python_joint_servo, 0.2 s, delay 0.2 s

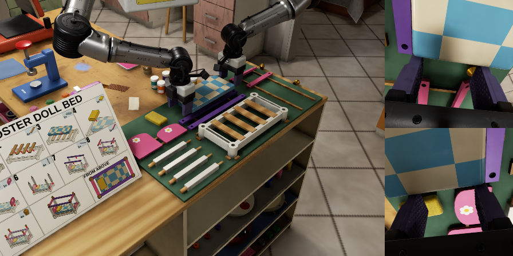R joints 78 25 -105 103 74 -73 -32, 456 -64 75, 0 -1 -100, 91 41 0, 60. L joints 79 45 -113 128 64 -72 23, 349 176 76, 0 1 -100, -91 -41 0, 60. Torso joints 412. Base. Camera 1442 -395 817, -73 28 -63, 35 94 1
right.servo_j([1.369, 0.436, -1.840, 1.805, 1.297, -1.282, -0.554])
right.gripper.move(0.060)
left.servo_j([1.386, 0.785, -1.979, 2.242, 1.118, -1.255, 0.406])
left.gripper.move(0.060)
torso.move(0.412)
base.move(0.000, 0.000, 0.000)

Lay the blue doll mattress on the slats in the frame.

right.servo_j([1.389, 0.288, -1.777, 1.485, 1.414, -1.298, -0.751])
left.servo_j([1.455, 0.826, -1.930, 2.038, 1.285, -1.213, 0.127])
